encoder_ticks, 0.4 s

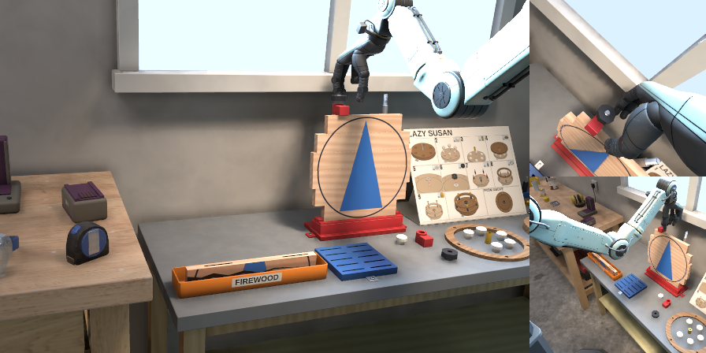R joints 19 43 83 8 -96 -9, 750 -189 390, -10 4 -99, 99 -12 -10, 53, tips 19 20 148, 30 91 150, 8 93 150, -13 48 80. Torso joints 733. Base. Camera -283 992 638, 72 -62 -31, -64 -77 6
2270,2541,2992,2136,956,1948,53,19,20,148,30,91,150,8,93,150,-13,48,80,733,0,0,2048

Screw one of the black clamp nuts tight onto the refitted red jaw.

2247,2552,2967,2152,969,1925,54,19,20,148,30,92,150,9,94,150,-13,48,80,733,0,0,2048
